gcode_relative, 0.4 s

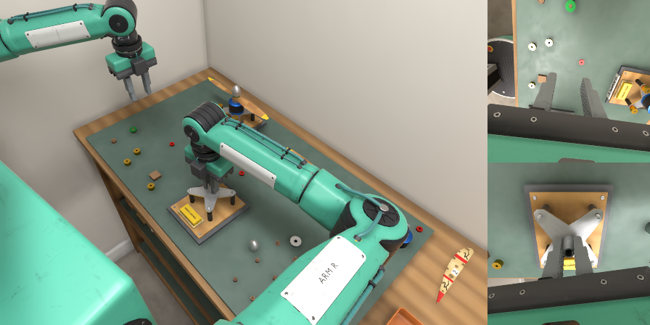R 481 71 98, 0 -1 -100, 0 -100 1, 15. L 540 367 217, 0 0 -100, 99 -17 0, 35. Base. Camera 109 -305 769, 54 40 -74, 61 -79 1

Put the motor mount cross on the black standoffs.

T1 G91 G1 X-0.3 Y0.5 Z-5.0 A-0.2 B0.2 C0.2 S29.9
